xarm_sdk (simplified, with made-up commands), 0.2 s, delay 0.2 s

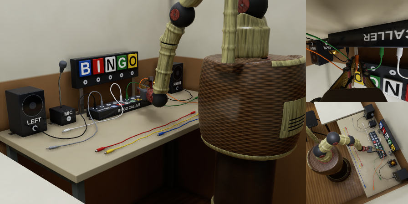R 723 -25 882, 94 -34 -4, 34 94 -2, 10. Base. Camera -696 1089 1308, 73 -62 -27, -65 -76 0
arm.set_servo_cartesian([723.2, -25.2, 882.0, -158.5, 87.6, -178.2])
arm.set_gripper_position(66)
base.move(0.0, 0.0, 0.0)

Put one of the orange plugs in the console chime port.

arm.set_servo_cartesian([752.6, -36.1, 877.9, -151.1, 88.6, -170.3])
arm.set_gripper_position(2)
